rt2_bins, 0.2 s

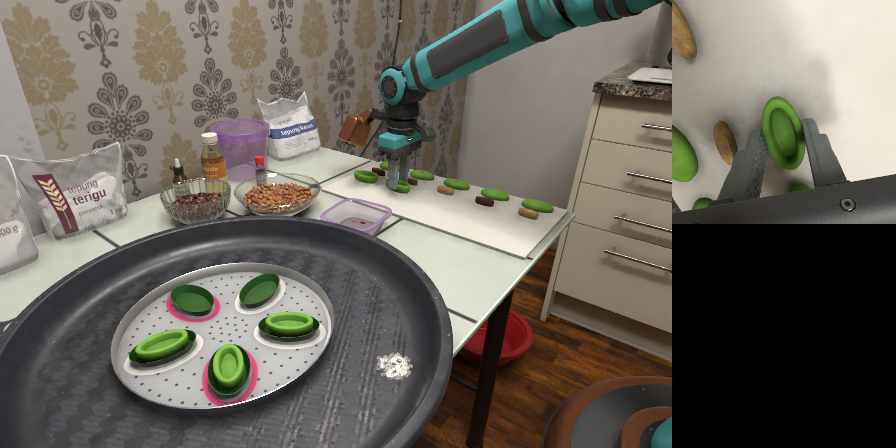R 722 -268 32, 0 0 -100, 20 98 0, 31. Camera 343 678 449, 45 -76 -46, -87 -50 -2

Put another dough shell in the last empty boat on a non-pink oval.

0 128 128 135 128 128 128 189
